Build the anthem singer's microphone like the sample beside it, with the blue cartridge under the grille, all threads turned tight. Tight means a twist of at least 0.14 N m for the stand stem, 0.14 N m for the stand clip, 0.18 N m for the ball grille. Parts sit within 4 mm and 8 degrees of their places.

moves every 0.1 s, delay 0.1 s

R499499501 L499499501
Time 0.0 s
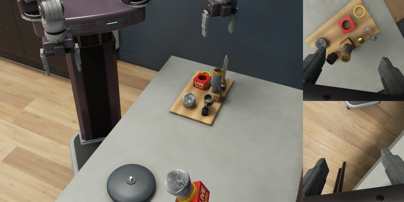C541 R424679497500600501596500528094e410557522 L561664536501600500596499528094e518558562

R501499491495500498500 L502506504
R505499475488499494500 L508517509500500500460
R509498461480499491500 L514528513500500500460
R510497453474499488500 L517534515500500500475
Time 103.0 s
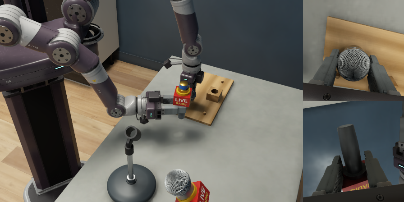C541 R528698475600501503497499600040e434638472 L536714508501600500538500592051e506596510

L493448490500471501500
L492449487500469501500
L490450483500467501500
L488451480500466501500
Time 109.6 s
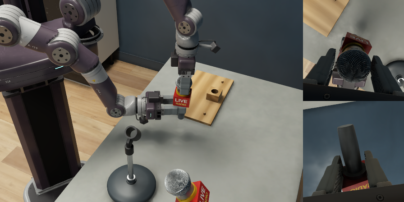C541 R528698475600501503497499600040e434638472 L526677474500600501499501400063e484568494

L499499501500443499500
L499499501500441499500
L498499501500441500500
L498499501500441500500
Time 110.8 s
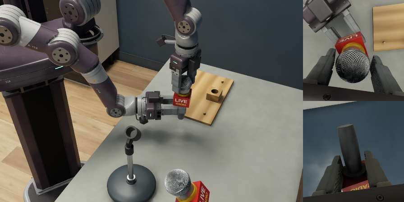C541 R528698475600502503497499600040e434638472 L526677474500600500561500579063e484568495

L498499500500441499500
L498499500500442500500
L499499500500441500500
L499499500500441499500
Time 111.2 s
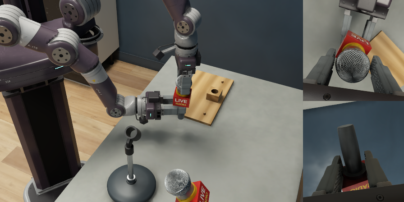C541 R528698475600501503497499600040e434638472 L526677474501600500480500598063e483568495

L498499500500441499500
L498498500500441500500
L499498500500440500500
L499499500500440499500
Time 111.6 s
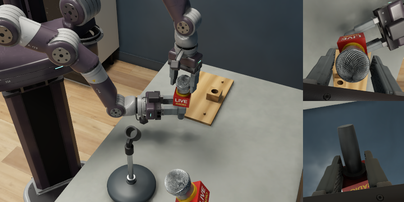C541 R528698475600501503497499600040e434638472 L526677474501600501412500548063e483568495

L498499501500441499500
L498499501500445499482
L498499500500466500500
L499499500500487500500
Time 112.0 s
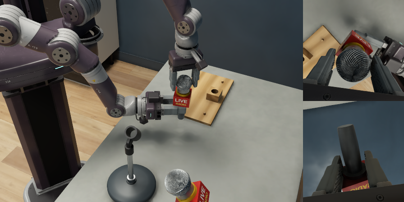C541 R528698475600502503497499600040e434638472 L526677474501600501406501466061e483568495

hold
L498498500500504500500
L498499500500524500493
L498499501500546500504
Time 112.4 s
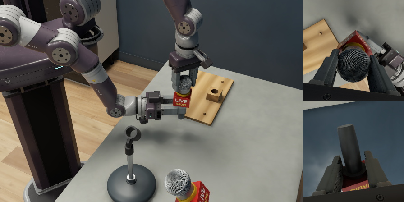C541 R528698475600502503497499600040e434638472 L526677474500600501410501457051e484568494

L498499501500557500500
L498499501500558500500
L498499500500559500500
L498499500500560501500
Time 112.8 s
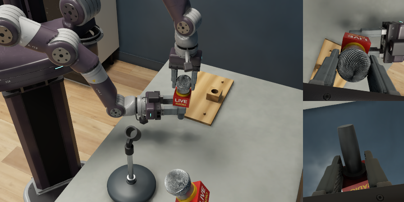C541 R528698475600501503497499600040e434638472 L526677474501600501405501530051e483568494

L498499501500559501500
L498499501500559501500
L498499501500559500500
L498499501500559500500
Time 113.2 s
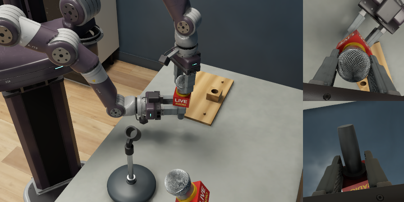C541 R528698475600501503497499600040e434638472 L526677474501600500461501592051e483568495

L498499501501559500500
L499499501501559500500
L499499501501560500500
L499499501500559500500
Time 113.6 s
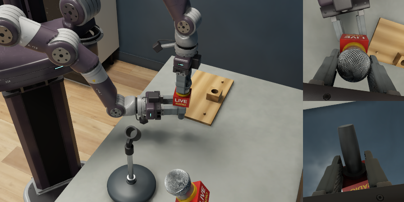C541 R528698475600501503497499600040e434638472 L526677474500600499546500589051e484568495

L499499501500560500500
L499499501500559499500
L499499501500559499500
L499499501500559500500
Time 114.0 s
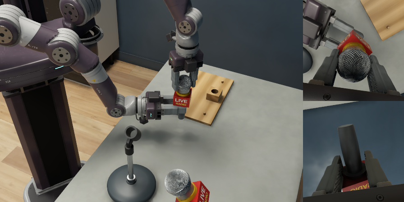C541 R528698475600502503497500600040e434638472 L526677474499600500597501523051e484568495

L499499500500559500500
L499499500500559499500
L499499500499560499500
L499498500499559500500
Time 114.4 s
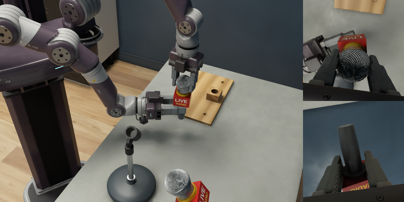C541 R528698475600502503497500600040e434638472 L526677474499600501580501440051e484569494

L499498501499559500500
L499499500500555500500
L498499500500535500500
hold
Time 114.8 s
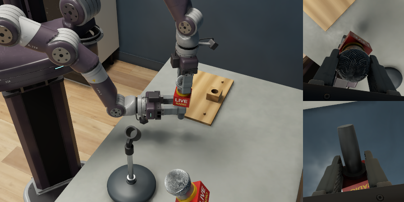C541 R528698475600502503497499600040e434638472 L526677474500600501509501400051e484569494

hold
hold
hold
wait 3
L498498501500500500511
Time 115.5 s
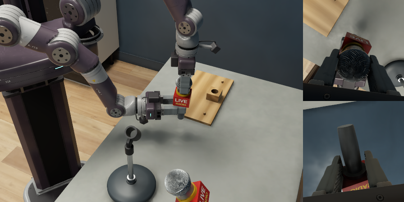C541 R528698475600501503497499600040e434638472 L526677474500600501497501400051e484569494

hold
hold
L498499500
L498499500500487499500
L498499500500464499500
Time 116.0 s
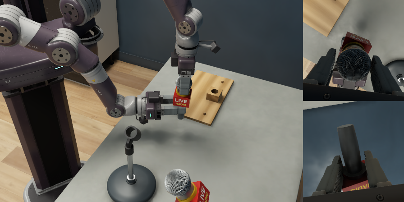C541 R528698475600502503497499600040e434638472 L526677474500600501497501400062e484568494

L498499501500448500500
L499499501500442500500
L499499501500441499500
L498499501500441499500
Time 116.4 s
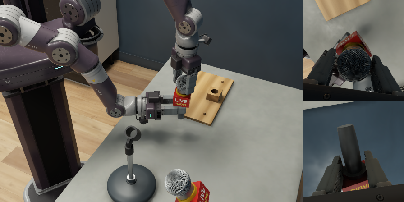C541 R528698475600502503497499600040e434638472 L526677474499600501559501419062e484568495

L497498501500441500500
L498498500500441500500
L498499500500441500500
L498499500500442499500
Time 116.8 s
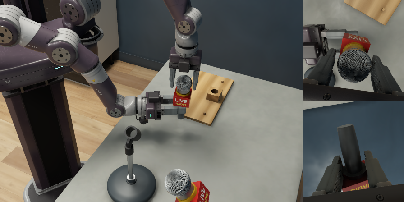C541 R528698475600501503497499600040e434638472 L526677474500600500600500493062e484568495

L498499501500442499500
L498499500500441500500
L499499500500441500500
L499498500500441500500
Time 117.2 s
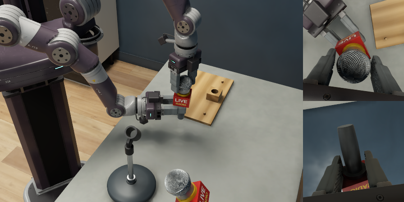C541 R528698475600501503497499600040e434638472 L526677474500600500571500571062e483568495

L498498500500441499500
L498499500500441499500
L498499500500442500500
L498499500500441500500
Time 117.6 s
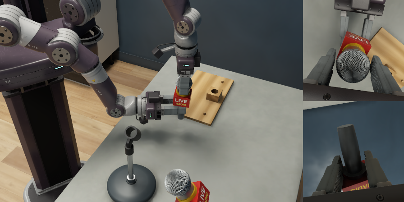C541 R528698475600502503497499600040e434638472 L526677474501600500491500600062e483568495

L499499500500441499500
L499499500500441499500
L498498501500441499500
L498498501500441500500
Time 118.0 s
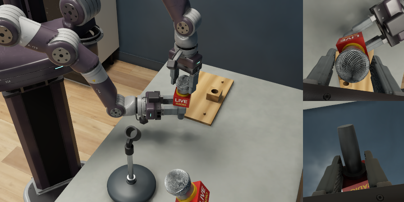C541 R528698475600502503497499600040e434638472 L526677474501600501419500558062e483568494

L499499500500441500500
L499499500500441499500
L498499500500454499483
L498499501500477500500
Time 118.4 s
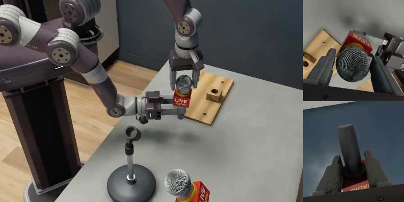C541 R528698475600502503497499600040e434638472 L526677474500600501403501475062e484568494

hold
hold
L498499500500514499500
L498499500500536500493
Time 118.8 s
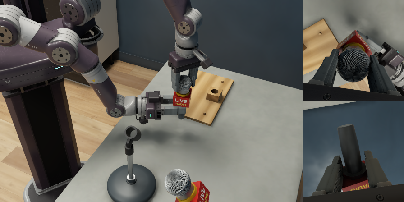C541 R528698475600502503497499600040e434638472 L526677474500600501410500456051e484568494

L498499500500553500500
L498499501500558500500
L498499501500559500500
L498499501500559501500
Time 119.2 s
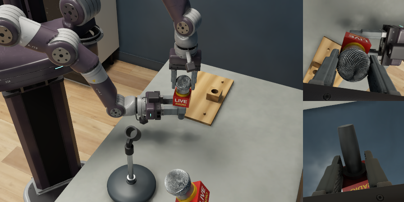C541 R528698475600501503497499600040e434638472 L526677474501600501402501521051e483568494

L498499501500559501500
L498499501500559501500
L499499501500559500500
L499499501500559500500
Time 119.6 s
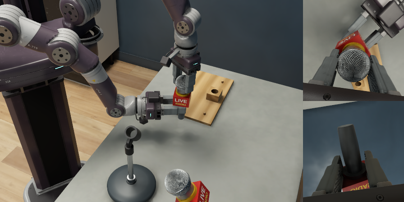C541 R528698475600502503497499600040e434638472 L526677474501600500453500588051e483568495

L499499501500558500500
L498499501500559500500
L498499501500559500500
L498499501500559500500
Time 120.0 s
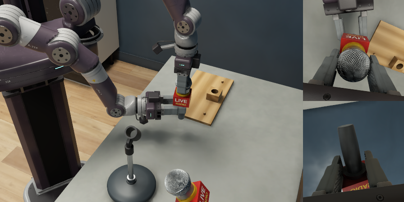C541 R528698475600502503497500600040e434638472 L526677474501600500537500593051e483568495

L499499500500559501500
L499499500500559501500
L499499500500559500500
L498499501500559500500
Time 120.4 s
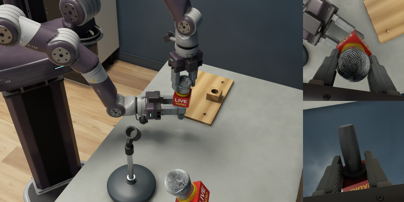C541 R528698475600502503497499600040e434638472 L526677474500600500594500533051e484568495

L498499501500559500500
L498499501500559500500
L498499500500559500500
L499499500500559500500
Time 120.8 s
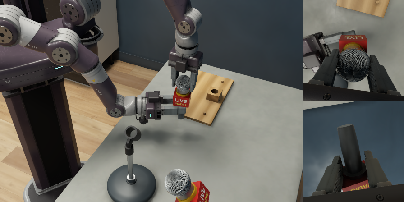C541 R528698475600502503497499600040e434638472 L526677474500600500586500449051e484568495

L499499500500559501500
L498499500500559500500
L498499501500547500500
L498499501500523500500
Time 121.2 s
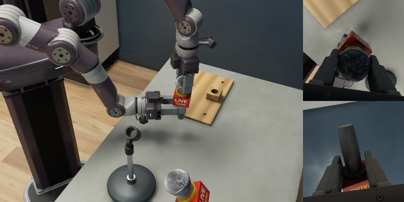C541 R528698475600502503497499600040e434638472 L526677474500600500517500401051e484568494

hold
hold
L498499500501500500511
hold
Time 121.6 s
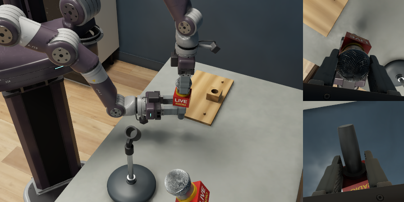C541 R528698475600502503497499600040e434638472 L526677474500600500497500400051e484568495

hold
hold
L499498501500496499500
L499498501500476499500
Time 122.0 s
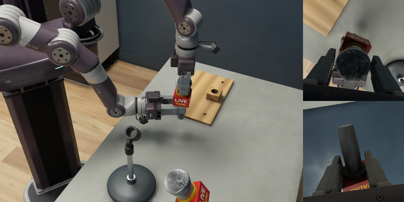C541 R528698475600501503497499600040e434638472 L526677474499600501497501400062e484569494

L498499501500454500500
L498499501500444500500
L498499501500441499500
L498499501500441499500
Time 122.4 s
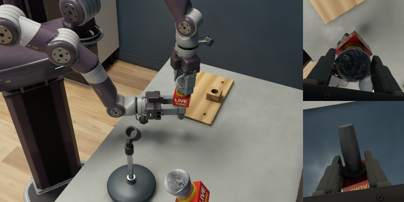C541 R528698475600502503497499600040e434638472 L526677474499600501550501413062e484568494

L498499500500441500500
L499499500500441500500
L499499501500442499500
L498499501500442499500
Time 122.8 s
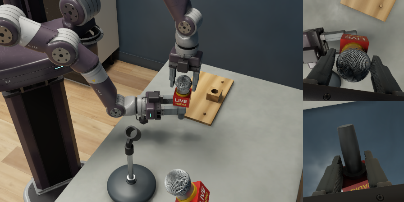C541 R528698475600501503497499600040e434638472 L526677474500600500598500482062e484568495

L497498500500441500500
L498498500500441500500
L498499500500441500500
L498499500500441499500
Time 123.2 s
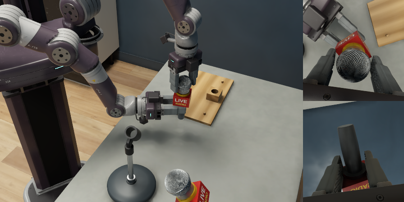C541 R528698475600501503497499600040e434638472 L526677474500600500578500562062e484568495

L498499500500442499500
L498499500500441500500
L498499500500441500500
L499498500500441500500
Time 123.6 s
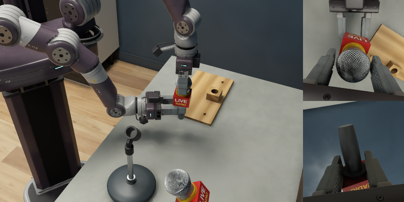C541 R528698475600501503497499600040e434638472 L526677474501600500503500600062e483568495

L499498500500441499500
L499499501500442499500
L498499501500442499500
L498499500500441500500
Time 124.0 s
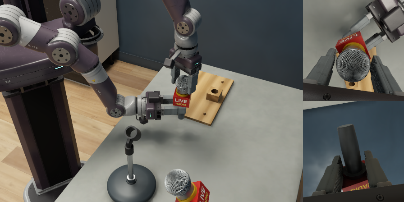C541 R528698475600502503497499600040e434638472 L526677474501600501426500567062e483568494

L498499500500441500500
L499499500500441499500
L499499500500445499482
L498498500500465499500
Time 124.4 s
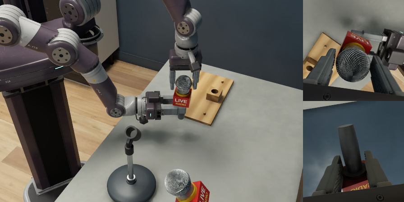C541 R528698475600502503497499600040e434638472 L526677474500600501401501487062e484568494

L498498501
L498499501500498500500
L499499501500504500500
L499499501500524500500
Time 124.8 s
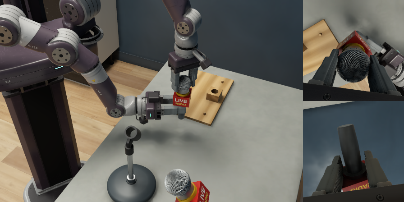C541 R528698475600501503497499600040e434638472 L526677474501600501410501457052e484568494

L498499500500545500500
L498499500500556500500
L498498501500558500500
L498498501500558500500
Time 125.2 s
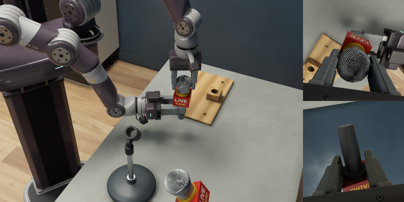C541 R528698475600502503497499600040e434638472 L526677474501600501401501510052e483568494

L498499501500557501500
L498499501500557501500
L499499501500558500500
L498499501500558500500
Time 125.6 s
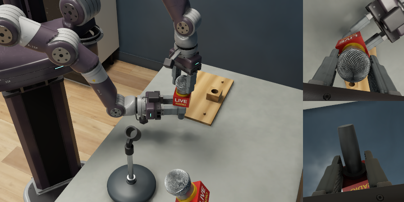C541 R528698475600502503497499600040e434638472 L526677474501600500442500581052e483568495

L498499501500558500500
L498499501500558500500
L499498501500558500500
L499499501500557500500
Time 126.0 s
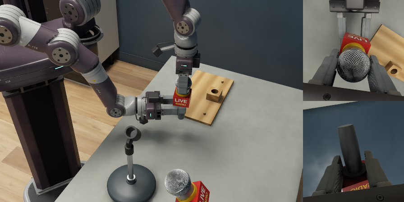C541 R528698475600502503497500600040e434638472 L526677474501600500523500597052e483568495

L499499501500557500500
L499499500500558500500
L499498500500558500500
L498499500500558500500
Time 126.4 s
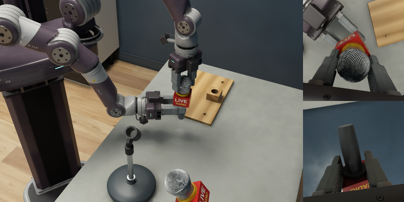C541 R528698475600502503497499600040e434638472 L526677474500600500588500547052e484568495

L498499501500558500500
L498499501500558500500
L499499500500558500500
L499499500500558500500
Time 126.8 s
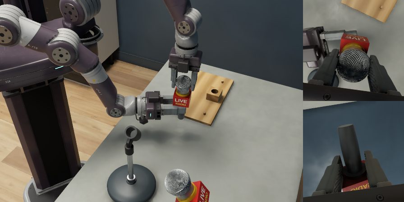C541 R528698475600501503497499600040e434638472 L526677474500600500594500465052e484568495

L499499500500555500500
L498498501500541500500
L498498501500526500500
L498499501500513500500
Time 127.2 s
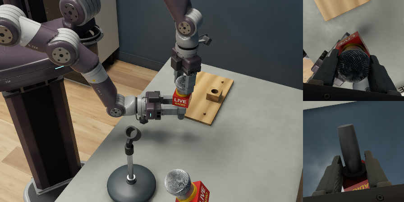C541 R528698475600501502498499600040e434638472 L526677474500600500545500411052e484568495

L498499500500505500500
hold
L498499500500500500504
L498499501500502500500
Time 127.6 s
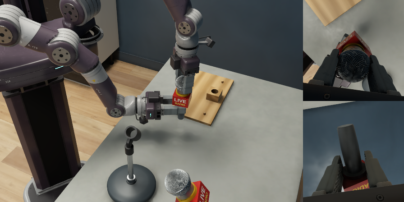C541 R528698475600501503497499600040e434638472 L526677474500600500534501406051e484569494

L498499501500515500500
L498498500500526500500
L499498500500520500500
hold
